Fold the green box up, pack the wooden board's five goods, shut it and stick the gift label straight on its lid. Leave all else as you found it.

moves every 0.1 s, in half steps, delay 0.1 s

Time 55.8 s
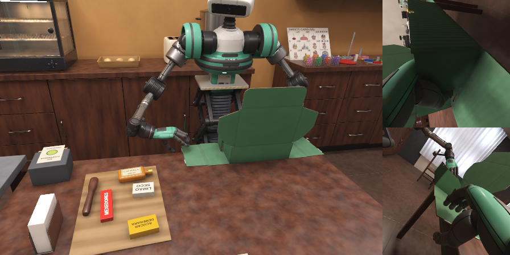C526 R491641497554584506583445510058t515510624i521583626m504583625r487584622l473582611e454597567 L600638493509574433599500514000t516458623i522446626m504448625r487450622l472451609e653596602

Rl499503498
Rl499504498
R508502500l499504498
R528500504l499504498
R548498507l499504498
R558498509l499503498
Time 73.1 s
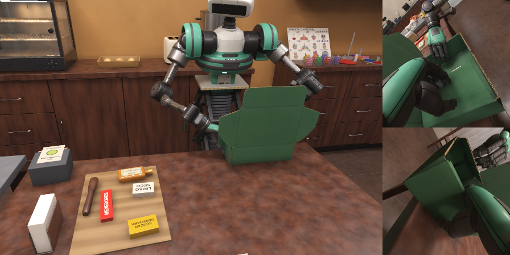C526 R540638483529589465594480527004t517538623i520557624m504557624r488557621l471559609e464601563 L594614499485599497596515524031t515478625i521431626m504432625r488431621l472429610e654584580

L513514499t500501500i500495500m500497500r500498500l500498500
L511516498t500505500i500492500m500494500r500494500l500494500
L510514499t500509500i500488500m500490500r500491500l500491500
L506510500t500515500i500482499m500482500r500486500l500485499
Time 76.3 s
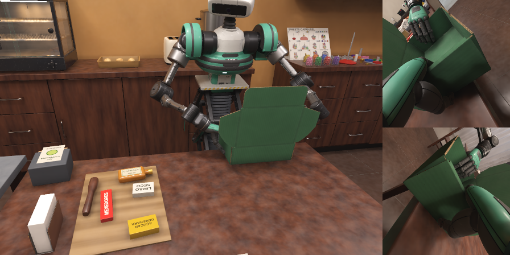C526 R540638483529589466594480528004t517538623i521557624m504557625r488558622l472560609e464601562 L604639495483598492597518516020t516466622i521431625m504430625r488427621l473418609e649590581

Lt501485495i499512497m500508498r500502500
Lt502484494i500512497m500508498r500502500l500501500
Lt502483494i500512497r500502500
Lt502482493i500513497m500508498r500503500l500501500
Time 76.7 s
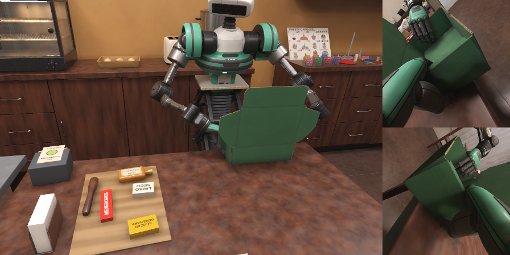C526 R540638483529589465594480527004t517538623i520557624m504557625r488558622l472561609e464601562 L604639496484598492597518516017t516465622i521432625m504432625r488429621l473419609e649590581

Lt502481493l500501500
Lt502480491i499513496m500508497r500503500
Lt502478491i499514496m501508498r500503500l500502500
Lt503477490m501509497
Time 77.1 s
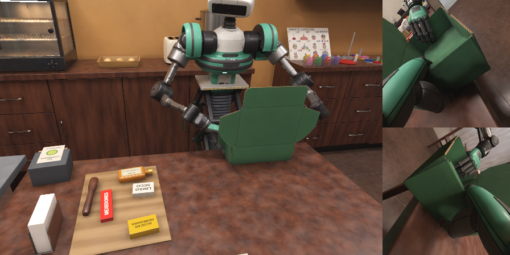C526 R540638483529589465594480527004t517538623i520557624m504557625r488558622l472561609e464601563 L604639496484598492597517516014t516464622i521434625m504434625r488432621l473420609e649590581

Lt503476490i500514496r500503499
Lt503475488i500514495m500509497r500503499l500502500
Lt503474487i500515495
hold
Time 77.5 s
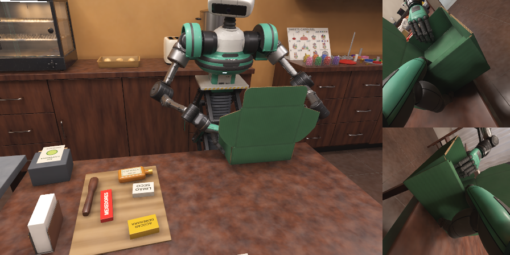C526 R540638483529589465594480527004t517538623i520557624m504557625r488558622l472561609e464601563 L604639496484598492597517516010t516462622i521437624m504437625r488435620l473422609e649590581

Lt503473487r500502500l500502500
Lt503476489i499512496m500506498r500501500
L497502500t501489496i500505499m500503500l500501500e504496499
L493504498t500501500i500499500m500499500r500499500l500499500
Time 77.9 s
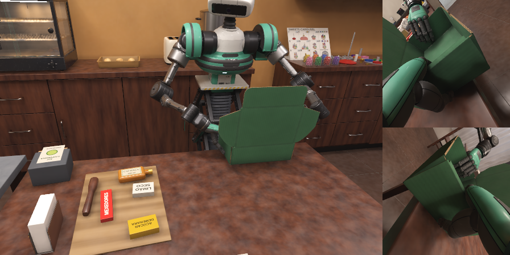C526 R540638483529589465594480527004t517538623i520557624m504557625r488558622l472560609e464601562 L604639496484598492597517516007t516461622i521440624m504439624r488437620l473424609e649590581

Lt500502500i500498500m500498500r500498500l500497500
L494506500t499503501i500497501m500499501r500498501l499500500
L499504501t500490498i500504500m500503500r500505501l500501500
Lt502477492i499512497m500507498
